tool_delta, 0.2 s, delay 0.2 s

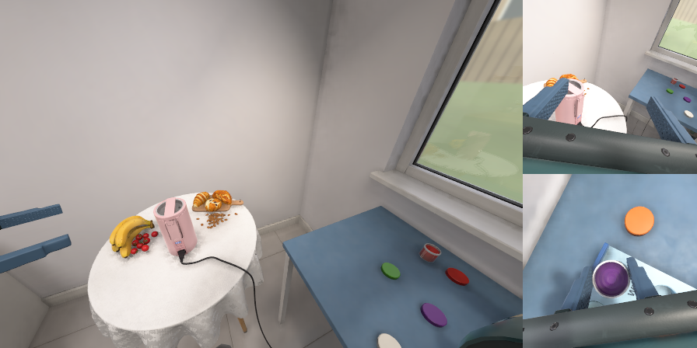R 749 540 -8, 42 88 -23, -47 0 -88, 47. L -388 252 232, 64 19 75, 76 1 -65, 110. Base. Camera 1387, 0 51 86, 100 0 0

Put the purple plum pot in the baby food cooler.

R488500523500500500491 L500500500 B500500500
